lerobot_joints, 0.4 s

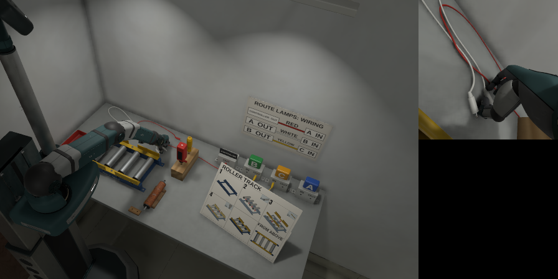R joints -77 95 46 1 -12, 207 683 -3, 12 -1 -99, 6 100 0, 11, tips 17 29 107, 18 65 108, 6 43 74. Torso joints 824. Base. Camera 720 -482 1473, -14 66 -73, 96 29 7
{"j1.pos": -77.2, "j2.pos": 95.1, "j3.pos": 46.4, "j4.pos": 0.9, "j5.pos": -11.8, "grip.pos": 11, "thumb_x.pos": 17.5, "thumb_y.pos": 28.6, "thumb_z.pos": 106.9, "index_x.pos": 17.5, "index_y.pos": 65.1, "index_z.pos": 107.7, "middle_x.pos": 6.0, "middle_y.pos": 43.1, "middle_z.pos": 74.1, "t1.pos": 823.6, "forward.pos": 0.0, "left.pos": 0.0, "turn_left.pos": 0.0}

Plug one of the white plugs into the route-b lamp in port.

{"j1.pos": -77.3, "j2.pos": 95.2, "j3.pos": 46.3, "j4.pos": 1.0, "j5.pos": -11.8, "grip.pos": 3, "thumb_x.pos": 17.5, "thumb_y.pos": 33.6, "thumb_z.pos": 105.9, "index_x.pos": 17.6, "index_y.pos": 60.1, "index_z.pos": 107.7, "middle_x.pos": 5.7, "middle_y.pos": 43.0, "middle_z.pos": 73.9, "t1.pos": 823.6, "forward.pos": 0.0, "left.pos": 0.0, "turn_left.pos": 0.0}
